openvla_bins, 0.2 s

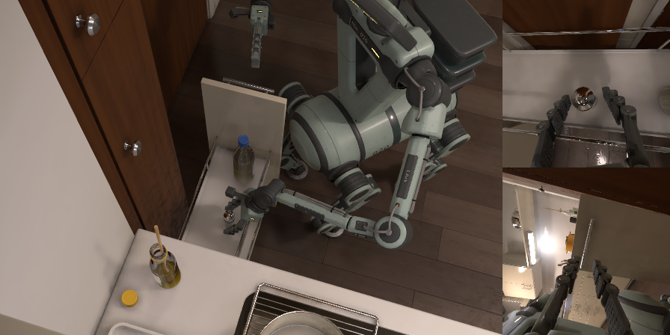R 13 -322 1780, -9 91 -41, 1 41 91, 27. L -65 157 1840, -50 37 78, 4 -89 45, 64. Camera 1762, 0 -45 -90

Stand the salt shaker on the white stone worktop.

128 128 128 128 128 128 59 128 128 128 128 128 128 53
